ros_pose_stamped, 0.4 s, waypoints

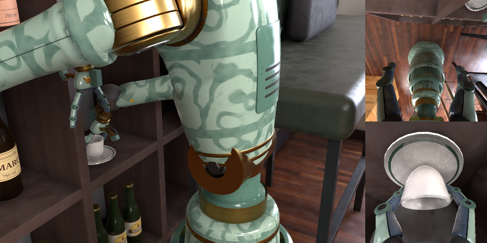R 493 -145 602, 47 0 -88, 0 100 0, 52, tips 0 -33 96, 0 30 97. L 316 19 779, 0 0 -100, 0 -100 0, 83, tips 0 50 96, 0 -49 97. Camera -261 565 1072, 50 -78 -37, -84 -53 -2
right_pose: {position: {x: 0.4934, y: -0.1453, z: 0.6020}, orientation: {x: 0.002, y: 0.971, z: 0.001, w: 0.241}}
right_gripper: {position: 0.0518}
right_thumb: {thumb_x: 0.0000, thumb_y: -0.0327, thumb_z: 0.0963}
right_index: {index_x: 0.0000, index_y: 0.0301, index_z: 0.0966}
left_pose: {position: {x: 0.3162, y: 0.0190, z: 0.7786}, orientation: {x: -1.000, y: 0.000, z: 0.001, w: 0.001}}
left_gripper: {position: 0.0832}
left_thumb: {thumb_x: 0.0000, thumb_y: 0.0497, thumb_z: 0.0964}
left_index: {index_x: 0.0000, index_y: -0.0493, index_z: 0.0967}

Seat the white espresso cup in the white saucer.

right_pose: {position: {x: 0.4930, y: -0.1455, z: 0.5980}, orientation: {x: 0.002, y: 0.970, z: 0.001, w: 0.241}}
right_gripper: {position: 0.0394}
right_thumb: {thumb_x: 0.0000, thumb_y: -0.0337, thumb_z: 0.0963}
right_index: {index_x: 0.0000, index_y: 0.0311, index_z: 0.0966}
left_pose: {position: {x: 0.3161, y: 0.0191, z: 0.7787}, orientation: {x: -1.000, y: 0.000, z: 0.001, w: 0.001}}
